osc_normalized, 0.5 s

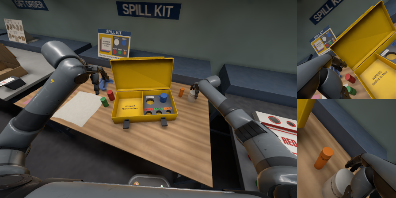R 738 -347 89, -1 0 -100, 100 0 -1, 88, tips 17 -5 124, 28 99 124, 6 99 125, -13 40 67. L 519 269 335, 0 0 -100, -100 0 0, 96, tips 17 13 122, 29 -106 123, 6 -107 125, -13 -40 67. Base. Head 3 48. Camera 129 4 669, 67 3 -74, 5 -100 0

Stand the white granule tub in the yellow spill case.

[0.000, 0.002, -0.033, 0.000, 0.000, 0.000, -0.70, -0.001, 0.025, 0.000, -0.007, -0.037, 0.000, 0.000, -0.032, 0.000, 0.000, 0.000, 0.000, 0.000, 0.000, 0.000, 0.000, 0.000, 0.000, -1.00, 0.000, 0.000, 0.000, 0.000, 0.000, 0.000, 0.000, 0.000, 0.000, 0.000, 0.000, 0.000, 0.000, 0.000, 0.000, 0.000, 0.000]
